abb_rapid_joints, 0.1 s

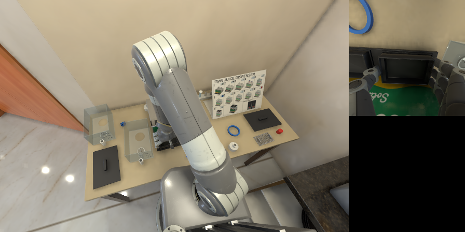R joints -32 39 -10 137 -34 -5 -36, 420 130 62, 15 0 -99, -12 99 -2, 124, tips 0 -77 176, 30 71 178, 0 71 178, -30 71 178. Torso joints 822. Base. Camera 11 147 920, 56 -8 -82, -15 -99 0
MoveAbsJ [-31.6,39.3,-9.5,136.6,-33.8,-4.6,-36.2], vmax, fine, tool0;
g_MoveTo 123.8;
Set_thumb [0.0,-76.6,175.7];
Set_index [30.3,70.6,178.0];
Set_middle [0.0,70.5,177.8];
Set_ring [-30.3,70.6,178.3];
Set_torso [822.0];
Set_base [0.0,0.0,0.0];

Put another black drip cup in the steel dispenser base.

MoveAbsJ [-34.0,40.3,-11.2,136.7,-32.5,-6.2,-35.6], vmax, fine, tool0;
g_MoveTo 109.1;
Set_thumb [0.0,-48.0,177.9];
Set_index [30.3,56.0,179.6];
Set_middle [0.0,54.3,178.8];
Set_ring [-30.3,56.6,179.4];
Set_base [-0.1,0.0,0.0];
